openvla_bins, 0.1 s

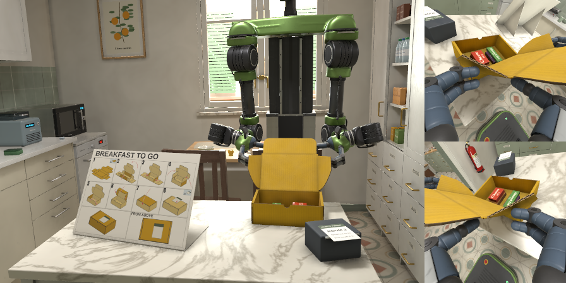R 192 73 1483, 48 59 -65, -88 33 -35, 48, tips 0 -33 130, 12 32 131, -12 32 131. L 410 73 1426, -74 57 -35, -60 -33 73, 48, tips 0 33 130, 12 -32 131, -12 -32 131. Base. Camera 1381, -4 -98 -18

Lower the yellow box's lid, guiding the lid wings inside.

130 127 120 127 129 128 98 128 128 128 128 128 128 128 128 128 122 127 122 126 127 128 97 128 128 128 128 128 128 128 128 128 128 128 128
